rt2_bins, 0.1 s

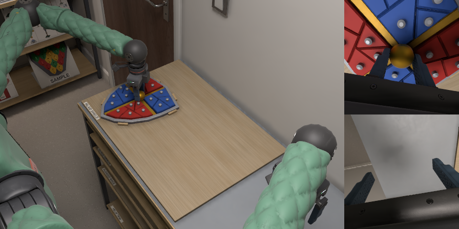R 622 -581 272, 0 0 -100, 0 100 0, 110. L 660 198 51, 0 0 -100, 80 60 0, 43. Base. Camera 82 -834 1084, 42 58 -70, 81 -59 -1

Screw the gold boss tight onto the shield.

0 128 128 128 128 128 128 0 128 128 128 128 128 128 121 128 128 128
